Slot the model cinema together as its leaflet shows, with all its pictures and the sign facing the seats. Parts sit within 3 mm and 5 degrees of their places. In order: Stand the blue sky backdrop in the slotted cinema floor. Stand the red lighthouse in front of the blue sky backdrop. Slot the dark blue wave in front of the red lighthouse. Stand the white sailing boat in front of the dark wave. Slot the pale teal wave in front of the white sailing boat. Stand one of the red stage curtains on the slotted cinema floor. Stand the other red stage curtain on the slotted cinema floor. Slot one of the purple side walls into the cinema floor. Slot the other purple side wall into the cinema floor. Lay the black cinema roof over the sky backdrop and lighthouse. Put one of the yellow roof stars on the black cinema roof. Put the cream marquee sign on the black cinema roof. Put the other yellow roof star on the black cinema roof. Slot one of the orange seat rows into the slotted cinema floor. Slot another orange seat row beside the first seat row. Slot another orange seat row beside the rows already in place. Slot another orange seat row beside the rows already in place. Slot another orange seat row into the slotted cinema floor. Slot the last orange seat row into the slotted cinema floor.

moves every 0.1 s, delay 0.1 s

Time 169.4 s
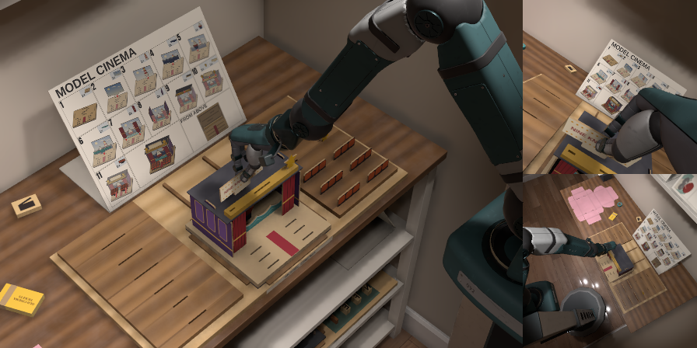C547 R489788517482598491432494573000t515538624i517552626m507544563e558665475

B479500500
hold
hold
hold
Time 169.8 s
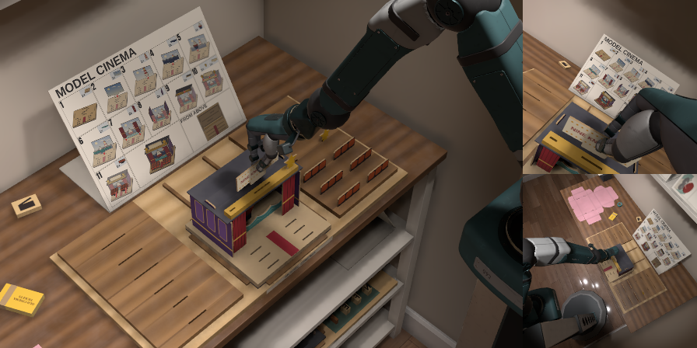C547 R495788522482598491432494573000t515538624i517552626m507544563e566665481

hold
hold
hold
hold
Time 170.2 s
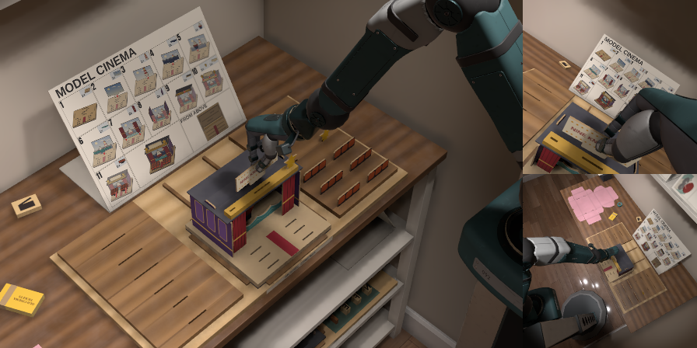C547 R495788522482598491432494573000t515538624i517552626m507544563e565665481

R505502504500502501500
R509505509501503502500
R508513510501503502500
R504520507500502501500
